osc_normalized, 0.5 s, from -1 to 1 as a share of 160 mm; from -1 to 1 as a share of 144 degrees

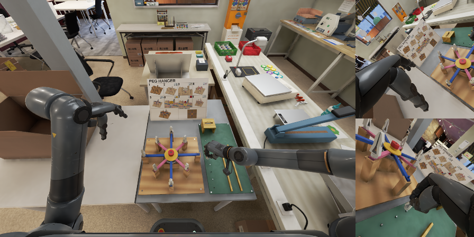R 465 -171 72, 14 11 -98, 74 65 17, 0, tips 17 39 122, 24 50 123, 6 58 125, -13 40 60. L 460 253 342, -1 1 -100, -94 34 1, 96, tips 17 13 122, 29 -106 123, 6 -107 125, -18 -107 121. Base. Head 0 49. Camera 129 -1 756, 66 0 -75, 0 -100 0

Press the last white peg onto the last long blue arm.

[0.000, -0.002, 0.131, 0.002, 0.000, 0.058, 1.00, -0.005, 0.010, -0.011, 0.000, 0.000, 0.000, 0.000, -0.007, -0.011, 0.000, 0.006, -0.015, 0.000, 0.000, 0.000, 0.000, 0.000, 0.000, -1.00, 0.000, 0.000, 0.000, 0.000, 0.000, 0.000, 0.000, 0.000, 0.000, 0.000, 0.000, 0.000, 0.000, 0.000, 0.000, 0.000, 0.000]
